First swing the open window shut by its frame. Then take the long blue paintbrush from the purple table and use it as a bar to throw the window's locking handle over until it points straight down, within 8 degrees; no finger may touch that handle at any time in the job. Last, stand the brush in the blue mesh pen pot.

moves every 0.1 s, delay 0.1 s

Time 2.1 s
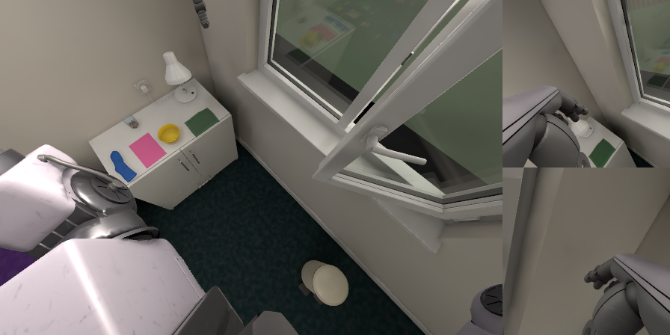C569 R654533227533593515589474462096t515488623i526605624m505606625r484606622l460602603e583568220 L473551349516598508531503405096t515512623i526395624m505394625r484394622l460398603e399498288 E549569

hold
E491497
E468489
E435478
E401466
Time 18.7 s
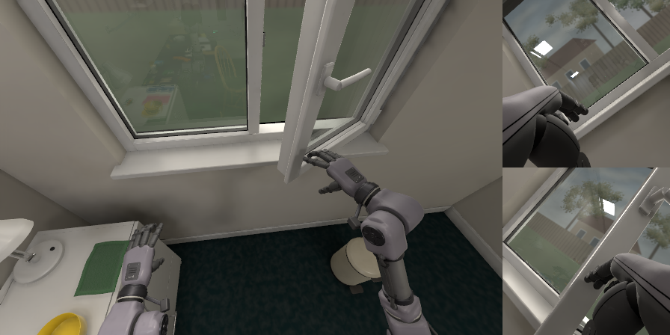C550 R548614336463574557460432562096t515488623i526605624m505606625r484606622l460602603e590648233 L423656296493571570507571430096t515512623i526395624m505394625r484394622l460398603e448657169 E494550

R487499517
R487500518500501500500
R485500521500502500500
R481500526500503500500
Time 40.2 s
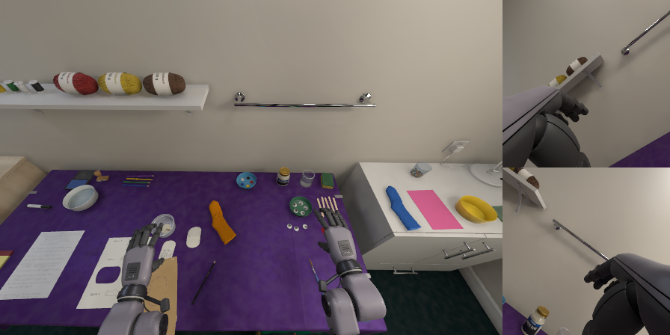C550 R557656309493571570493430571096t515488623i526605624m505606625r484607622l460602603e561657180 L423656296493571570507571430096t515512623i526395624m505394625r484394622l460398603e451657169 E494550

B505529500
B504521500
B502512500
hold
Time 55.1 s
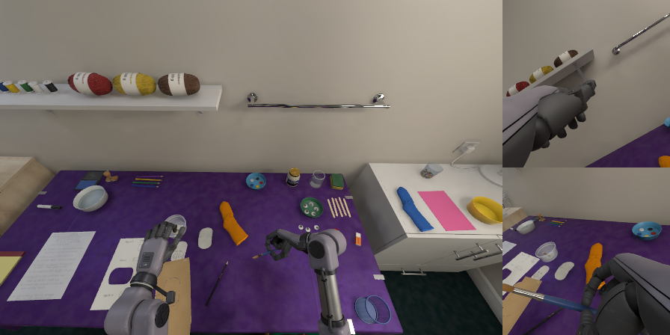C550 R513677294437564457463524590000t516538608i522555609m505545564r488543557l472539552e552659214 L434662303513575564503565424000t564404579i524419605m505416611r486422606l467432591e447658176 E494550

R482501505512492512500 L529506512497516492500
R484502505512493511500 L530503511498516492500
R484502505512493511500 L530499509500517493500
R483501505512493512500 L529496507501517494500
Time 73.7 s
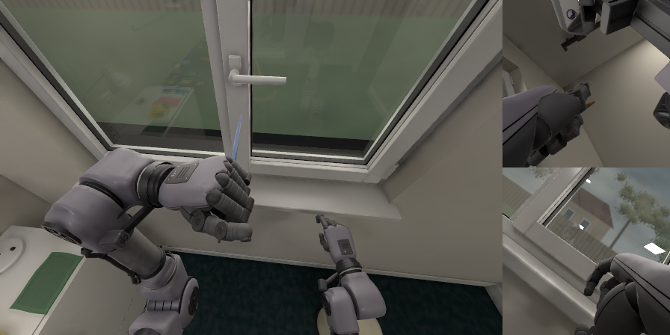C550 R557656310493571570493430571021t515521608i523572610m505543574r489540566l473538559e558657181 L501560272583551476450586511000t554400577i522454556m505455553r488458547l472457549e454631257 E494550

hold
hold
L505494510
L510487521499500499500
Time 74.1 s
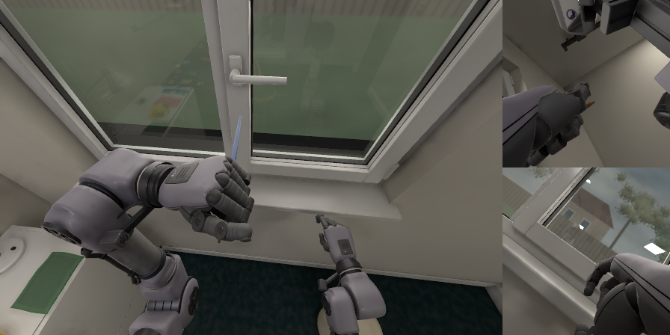C550 R557656310493571570493430571021t515521608i523572610m505543574r489540566l473538559e558657181 L501560272583551476450586511000t554400577i522454556m505455553r488458547l472457549e454631257 E494550

L516481530499501499500
L521479535499502499500
L527478534499502500500
L529479532499502501500
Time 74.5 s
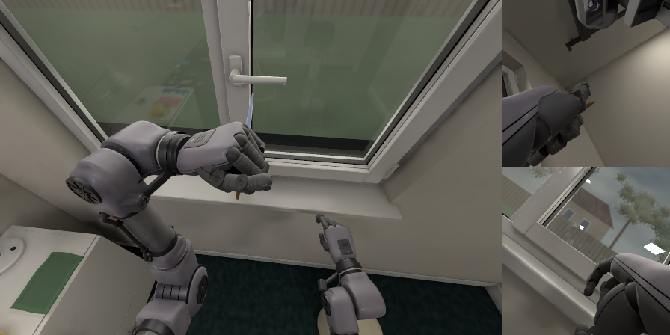C550 R557656310493571570493430571021t515521608i523572610m505543574r489540566l473538559e558657181 L507553283583549473452587510000t554400577i522454556m505455553r488458547l472457549e461622263 E494550

L525486529
L517493528500500501500
L510499526500500500500
L505502526
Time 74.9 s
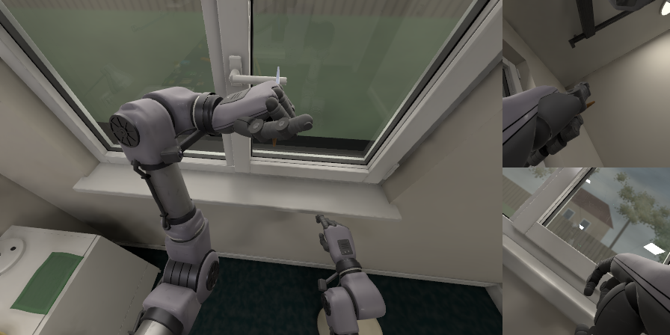C550 R557656310493571570493430571021t515521608i523572610m505543574r489540566l473538559e558657181 L517547295581550470451586511000t554400577i522454556m505455553r488458547l472457549e467610268 E494550

L503504524
L502504521
L501502513
hold
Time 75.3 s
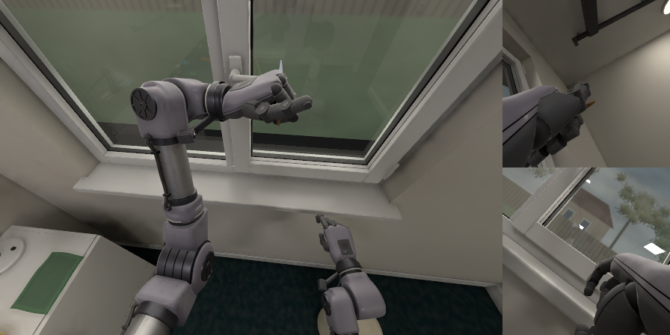C550 R557656310493571570493430571021t515521608i523572610m505543574r489540566l473538559e558657181 L519548306581550470451586511000t554400577i522454556m505455553r488458547l472457549e465605271 E494550

hold
hold
L500508500
L500516500
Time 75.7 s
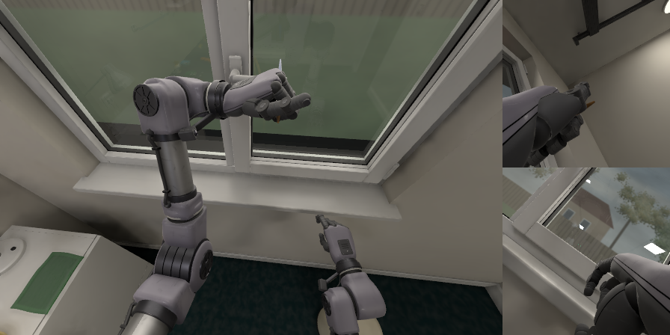C550 R557656310493571570493430571021t515521608i523572610m505543574r489540566l473538559e558657181 L519548307581550470451586510000t554400577i522454556m505455553r488458547l472457549e464604272 E494550

L500520500499500500500
L501519501497501501500
L502519503493503502500
L502519504491504502500l500500499
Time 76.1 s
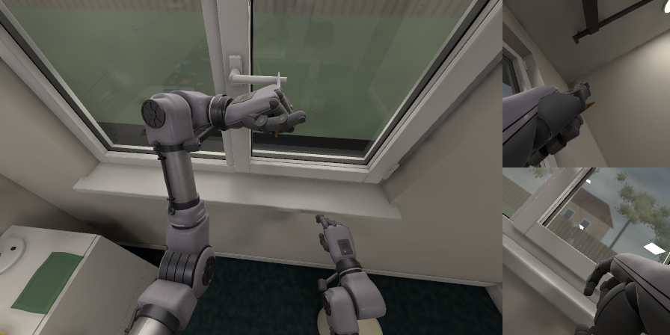C550 R557656310493571570493430571021t515521608i523572610m505543574r489540566l473538559e558657181 L519555307581550470451587510000t554400577i522454556m505455553r488458547l472457549e465609269 E494550

L502519504489504502500
L502521505488503502500l500500499
L501524505485502502500
L501526505482502501500
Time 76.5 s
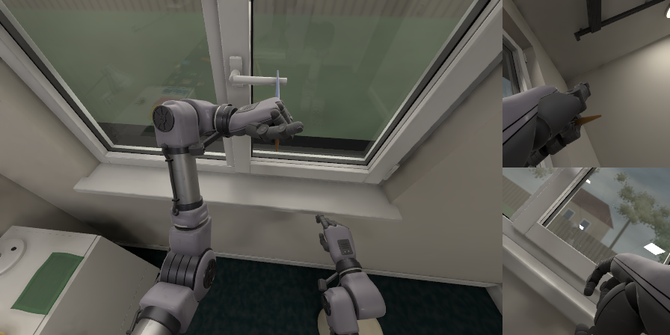C550 R557656310493571570493429571021t515521608i523572610m505543574r489540566l473538559e558657181 L520561308579550464449586507000t554400577i522457557m505456553r488458546l472457549e466611268 E494550

L499527506480501501500
L498527507479501501500
L496526508479500500500
L495525509478499500500
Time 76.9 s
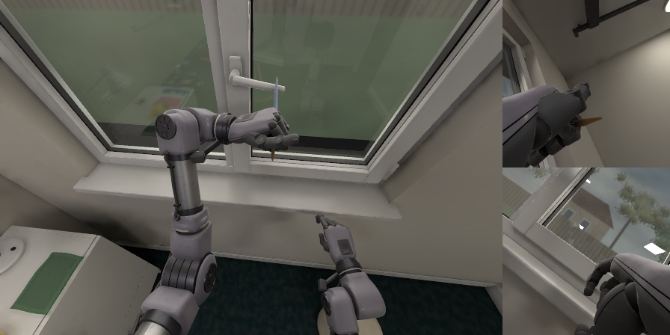C550 R557656310493571570493430571021t515521608i523572610m505543574r489540566l473538559e558657181 L519567309579552466447585508000t554400577i522458557m505456552r488458546l471456550e465614267 E494550

L493525510477499500500
L492524511477497500500
L491523513477496499500
L490522514477495499500
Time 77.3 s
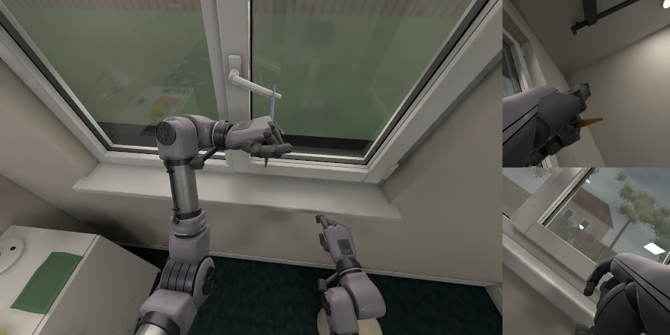C550 R557656310493571570493430571021t515521608i523572610m505543574r489540566l473538559e558657181 L517573310579553468446584508000t554400577i522459555m505457552r488458546l471456550e464617266 E494550

L491517511
hold
hold
hold
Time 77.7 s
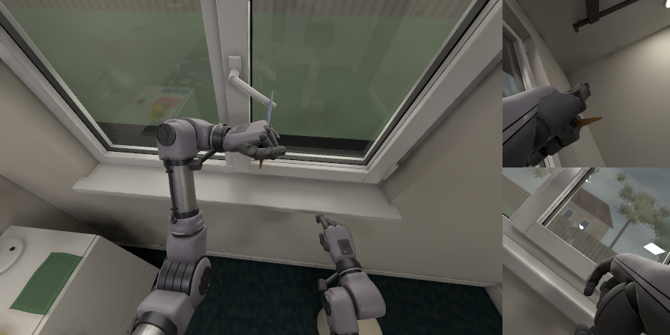C550 R557656310493571570493430571021t515521608i523572610m505543574r489540566l473538559e558657181 L515576312578553466446584506000t554400577i522459554m505457551r488458546l471456551e462617266 E494550

L489515507480490497500
L484520507481486497500
L482521507483483497500
L481517508485480497500
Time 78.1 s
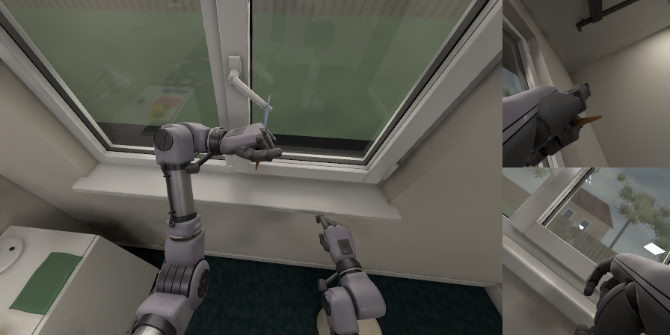C550 R557656310493571570493430571021t515521608i523572610m505543574r489540566l473538559e558657181 L514577312579552468446584504000t554400577i522460553m505457551r488458546l471456551e460620264 E494550

L482514508487479497500
L483513508489478497500
L483511508491477496500
L482511508492476496500
